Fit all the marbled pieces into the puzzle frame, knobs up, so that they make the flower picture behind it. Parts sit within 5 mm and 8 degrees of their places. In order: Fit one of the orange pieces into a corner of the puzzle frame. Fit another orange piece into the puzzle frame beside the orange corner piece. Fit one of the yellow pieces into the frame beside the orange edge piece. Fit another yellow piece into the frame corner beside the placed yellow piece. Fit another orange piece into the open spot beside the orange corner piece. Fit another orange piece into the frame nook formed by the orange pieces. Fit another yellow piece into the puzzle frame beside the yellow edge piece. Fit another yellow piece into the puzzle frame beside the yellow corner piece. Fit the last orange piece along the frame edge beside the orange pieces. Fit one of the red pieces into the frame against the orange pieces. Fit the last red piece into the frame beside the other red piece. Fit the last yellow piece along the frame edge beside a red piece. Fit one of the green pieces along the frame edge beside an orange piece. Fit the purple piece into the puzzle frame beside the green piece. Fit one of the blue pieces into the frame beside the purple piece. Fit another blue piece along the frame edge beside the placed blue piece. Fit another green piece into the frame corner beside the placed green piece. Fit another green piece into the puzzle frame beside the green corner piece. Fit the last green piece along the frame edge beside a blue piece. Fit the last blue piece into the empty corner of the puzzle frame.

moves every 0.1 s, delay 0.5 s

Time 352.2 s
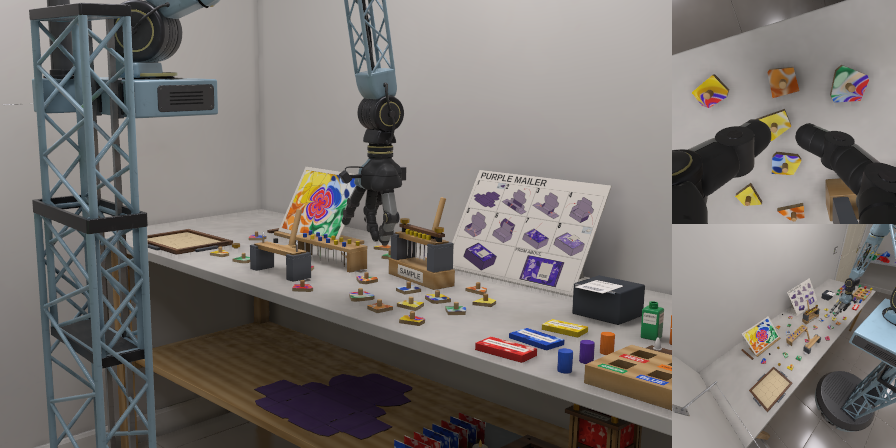C511 R523605737500600500460500592019t500477676i530624657m500520678r470624657e496424729

R500520500e499520500
R499523500e500523500
R500523500e500523500
R500523500e500523500
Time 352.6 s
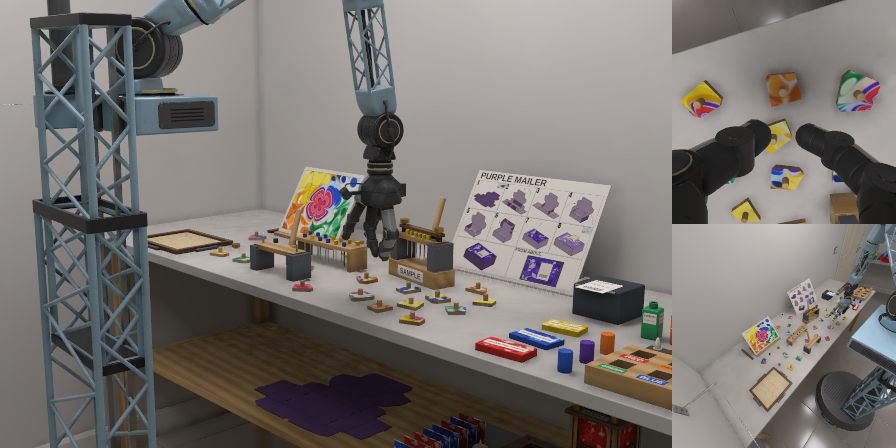C511 R523615737500600500460500592019t500477676i530624657m500520678r470624657e496433729

R500520500e499521499
R500516500e497517499
R500510500e496511499
Re498505499
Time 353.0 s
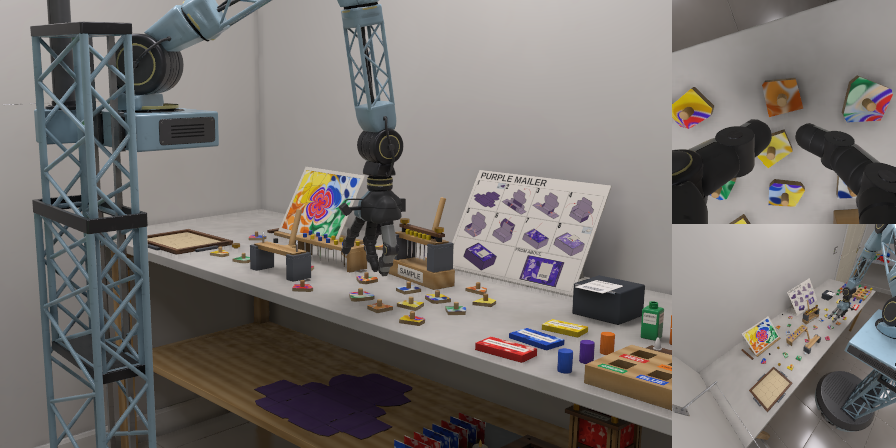C511 R523624737500600500460500592019t500478676i530624657m500520678r470624657e496442729

hold
hold
hold
R500500500
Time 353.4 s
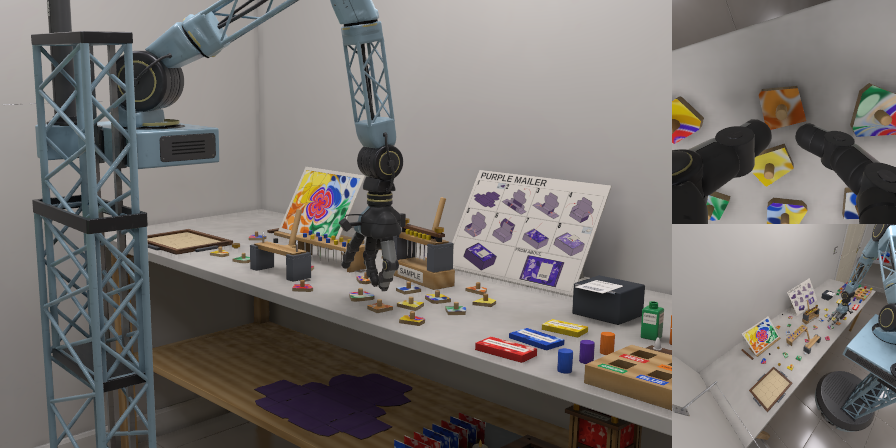C511 R523632737500600500460500592019t500478676i530624657m500520678r470624657e496450729

hold
R500502500
R500504499
R500506499500501500500
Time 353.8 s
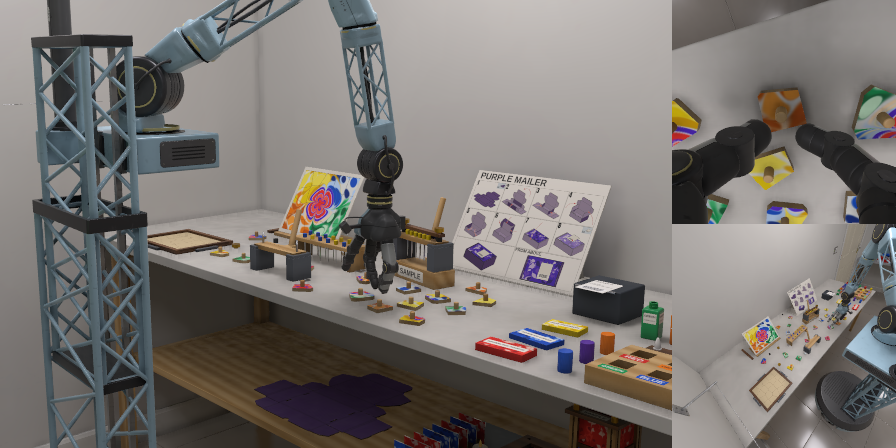C511 R523633737500600500460500592019t500478676i530624657m500520678r470624657e495451729

R499506499
R499506500
R500506500
R500506500
R500506500
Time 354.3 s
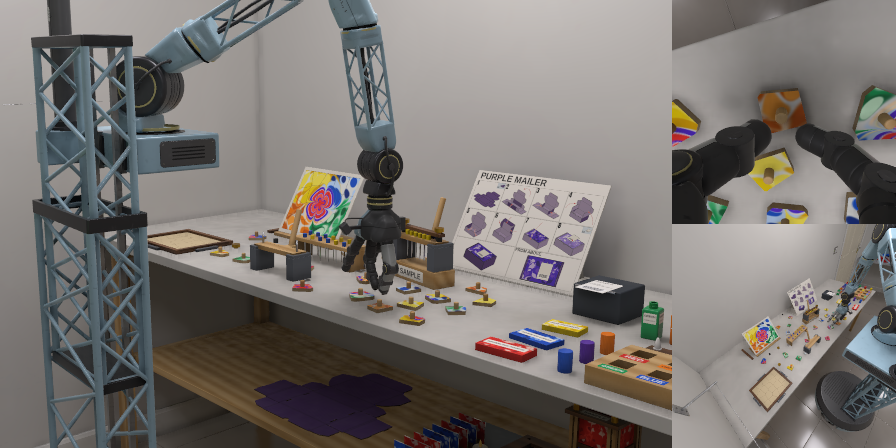C511 R523634737500600500460500592019t500478676i530624657m500520678r470624657e496452729

R500506500
R500506500
R500506500
R500505500
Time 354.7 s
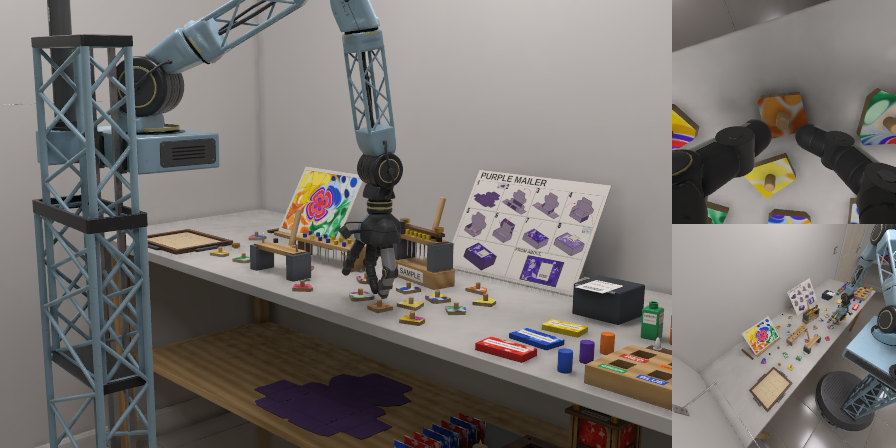C511 R523636737500600500461500592019t500478676i530624657m500520678r470624657e497454729

R500505500
R500504500
R500503500
R500502500
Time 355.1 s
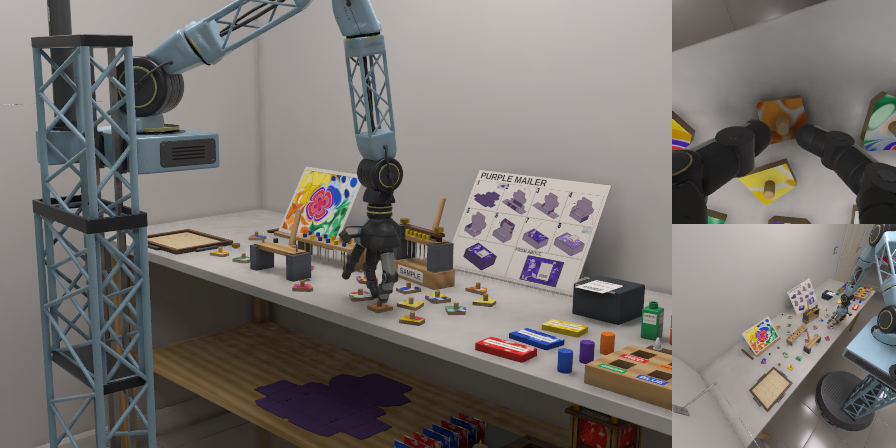C511 R523638736500600500461500592019t500478676i530624657m500520678r470624657e498456730

R500503499
R500503500
R500503500
R499503500
